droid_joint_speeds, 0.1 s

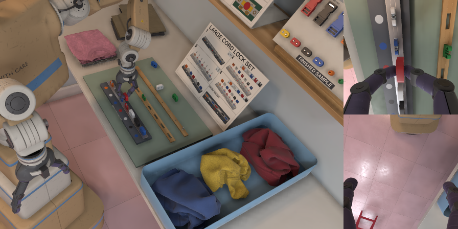R joints 121 11 -102 91 -83 29 78, 389 -130 350, 0 0 -100, 0 100 0, 126, tips 0 -74 146, 0 74 147. L joints 45 92 -89 134 -54 -27 11, 141 437 86, 0 0 -100, 37 93 0, 5, tips 0 10 145, 0 -11 146. Torso joints 559. Base. Camera 812 -316 1153, -33 57 -75, 77 63 14

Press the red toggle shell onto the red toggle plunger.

[0.00, 0.00, 0.01, 0.01, 0.00, 0.00, 0.01, 0.00, 0.000, 0.000, 0.000, 0.000, 0.000, 0.000, 0.05, -0.23, 0.07, -0.08, -0.17, -0.02, 0.23, 1.00, 0.000, 0.000, 0.000, 0.000, 0.000, 0.000, 0.000, 0.000, 0.000, 0.00]
